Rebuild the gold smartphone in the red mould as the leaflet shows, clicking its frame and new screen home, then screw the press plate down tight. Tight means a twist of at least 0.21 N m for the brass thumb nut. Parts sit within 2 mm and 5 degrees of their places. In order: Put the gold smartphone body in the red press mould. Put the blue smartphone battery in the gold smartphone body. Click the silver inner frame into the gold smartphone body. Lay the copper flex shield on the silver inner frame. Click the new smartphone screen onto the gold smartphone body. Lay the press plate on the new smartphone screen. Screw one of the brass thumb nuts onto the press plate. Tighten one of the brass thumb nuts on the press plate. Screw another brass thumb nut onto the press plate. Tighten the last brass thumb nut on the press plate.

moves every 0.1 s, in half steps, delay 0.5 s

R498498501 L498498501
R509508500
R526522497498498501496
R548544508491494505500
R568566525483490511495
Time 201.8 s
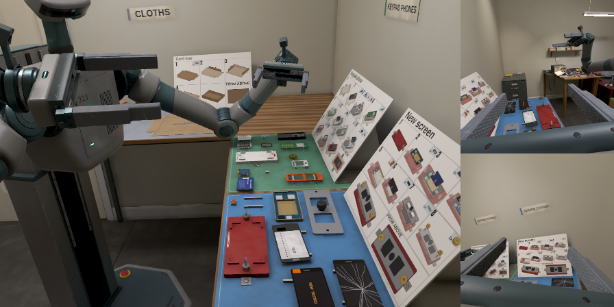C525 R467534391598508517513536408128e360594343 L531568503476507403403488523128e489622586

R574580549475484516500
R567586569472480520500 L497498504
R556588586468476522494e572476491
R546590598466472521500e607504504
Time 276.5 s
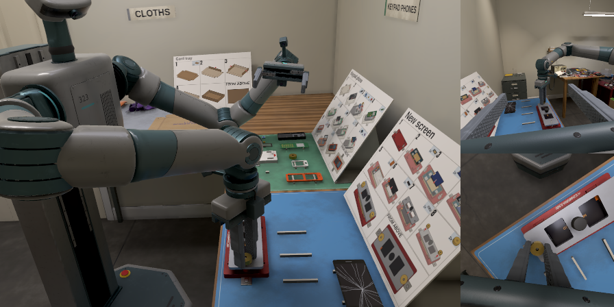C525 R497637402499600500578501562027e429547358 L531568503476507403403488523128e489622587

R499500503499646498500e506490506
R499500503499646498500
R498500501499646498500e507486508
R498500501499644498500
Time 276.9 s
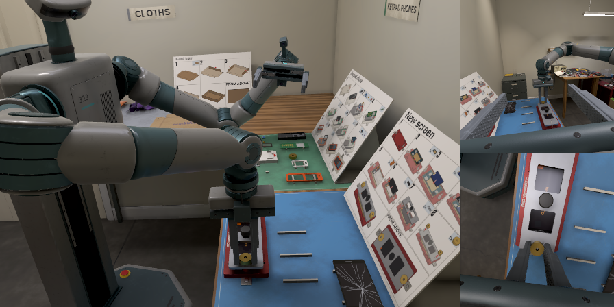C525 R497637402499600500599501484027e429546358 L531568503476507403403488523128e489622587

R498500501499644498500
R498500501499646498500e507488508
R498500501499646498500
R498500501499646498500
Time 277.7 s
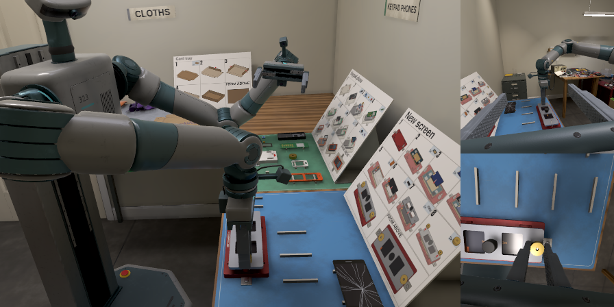C525 R497637402500600500475500403027e429541359 L531568503476507403403488523128e489622587

R498500501500646500500
R498500501500638500500
R498500501500600500500
hold
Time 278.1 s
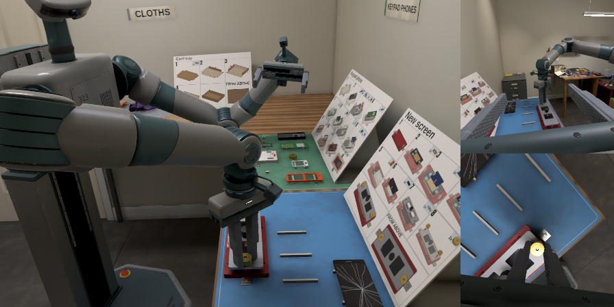C525 R497637402500600500411500454027e430539360 L531568503476507403403488523128e489622587

hold
R498500501500506500500
hold
hold
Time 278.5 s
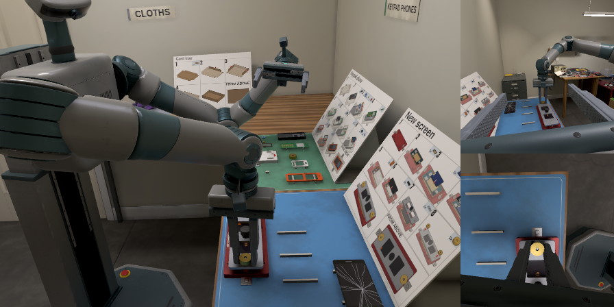C525 R497637402500600500405500532027e431536362 L531568503476507403403488523128e489622587

hold
R498500501500452500514
R498500501500406500500
R498498501500370500500e499516494
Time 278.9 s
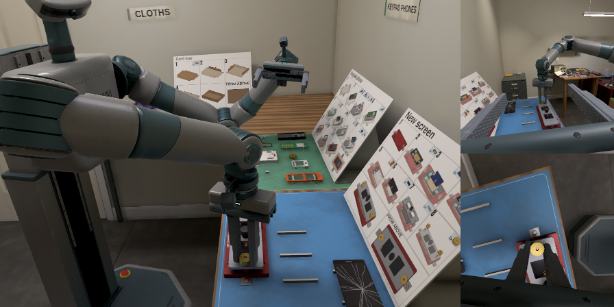C525 R497637402499600500411500546027e431535362 L531568503476507403403488523128e489622587

R497496499500358500500
R498496501500356500500
R498498501500356500500e500516496
R498500501500354500500
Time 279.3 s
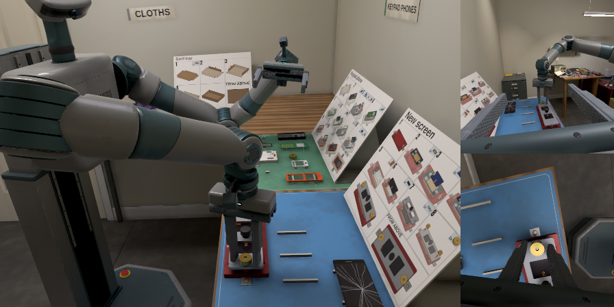C525 R497638402499600500404499527041e431536362 L531568503476507403403488523128e489622587

R500498500500354500500
R498498501500354500500
R498498501500354500500e500516496
R497498499500354500500
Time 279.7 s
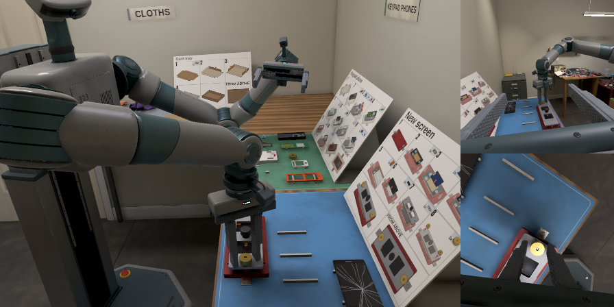C525 R497637402499600500414499449041e430539360 L531568503476507403403488523128e489622587

R498498501500354500500
R498498501501356502500e501514497
R498500501501356502500
R497498499501356502500
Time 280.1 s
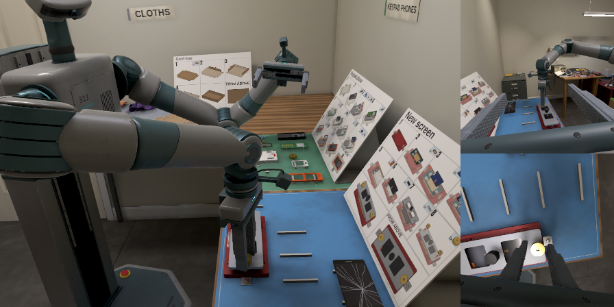C525 R497637402500600499471499404041e430541360 L531568503476507403403488523128e489622587

R497498499500354500500e502510499
R498498501500354500500
R498498501500354500500
R498498501500354500500
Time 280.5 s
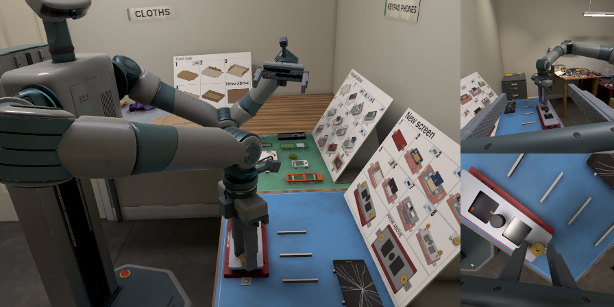C525 R497637402500600500551500414041e429543359 L531568503476507403403488523128e489622587

R498498501501354502500e505512502
R498498501500354500500
R498498501500354500500
R498498501500356500500e505510502
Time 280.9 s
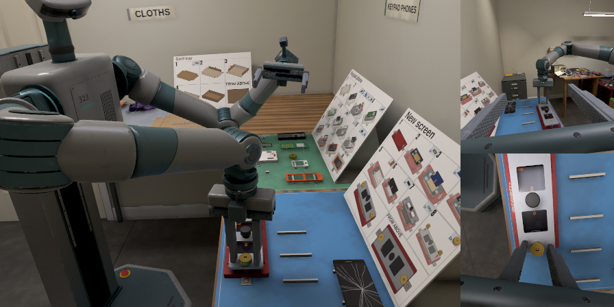C525 R497637402500600500600500490041e429545358 L531568503476507403403488523128e489622587

R498498501500356500500
R500498500500354500500
R497500499500362500500e506506503
R497498499498402501500
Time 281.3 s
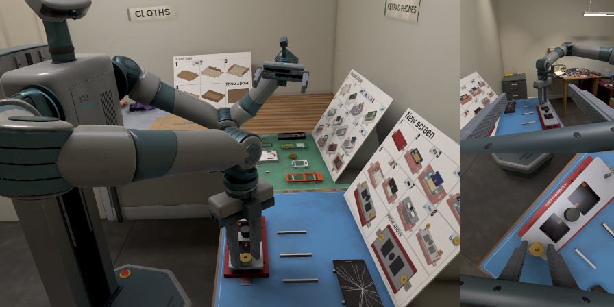C525 R497637402500600500581500559041e429547358 L531568503476507403403488523128e489622587

R498498501500456500477
R498498501500528500500
R498498501500586500500
R496498502500624500500
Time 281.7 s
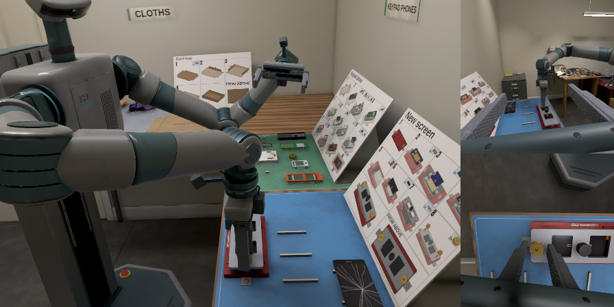C525 R497637402500600500510500599041e428548357 L531568503476507403403488523128e489622587

R496498502500640500500e505494504
R496498502500644500500
R496498502500644500500
R496498502500644500500e508492507
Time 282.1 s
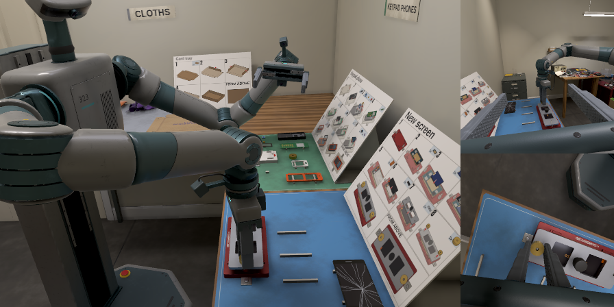C525 R497637402500600500491500600027e428548357 L531568503476507403403488523128e489622587

R497498504500646500500
R497498504500646500500
R499498503500646500500
R499498503500644500500e509488509
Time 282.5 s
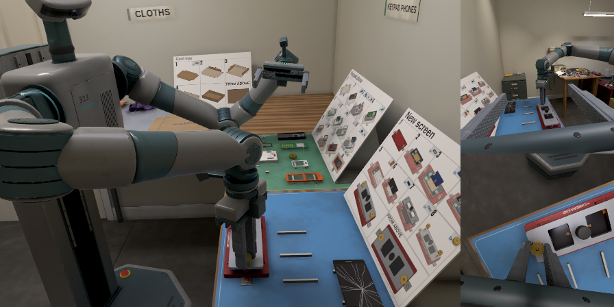C525 R497637401499600500564500577027e428547357 L531568503476507403403488523128e489622587

R499498503499646498500
R499498503499646498500
R499498503499646498500
R499498503499644498500e506490506
